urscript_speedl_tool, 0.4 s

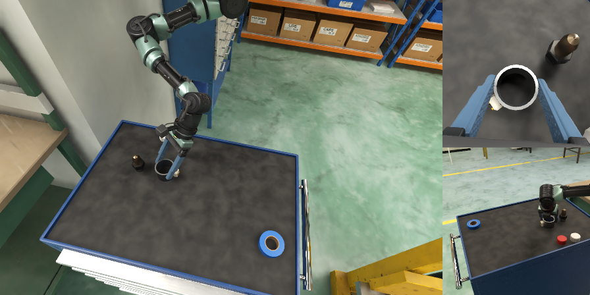R -142 615 395, -43 84 -33, -60 0 80, 60. Camera 651, 5 78 62, 100 -6 0

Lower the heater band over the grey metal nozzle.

speedl(in_tool([0.048, 0.006, -0.063, 0.04, 0.00, -0.06]), a=5)
rq_move(95)
